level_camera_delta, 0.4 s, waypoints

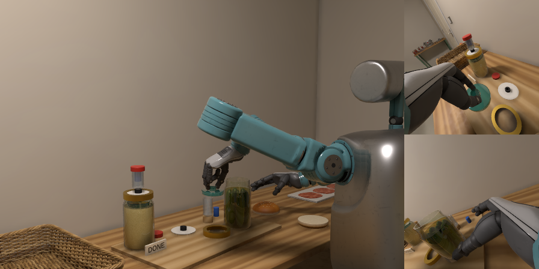R 221 406 1627, -79 34 -52, -55 0 84, 96, tips 15 -12 123, 21 106 124, 4 106 125. L 30 339 1416, -18 95 26, 86 2 52, 10, tips 15 -29 124, 15 -61 125, 7 -45 63. Base. Camera 529, 0 13 99, 100 1 0

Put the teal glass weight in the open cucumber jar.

R500500500 L586466636500542500490t502485496i502515495m500500500 B500500500
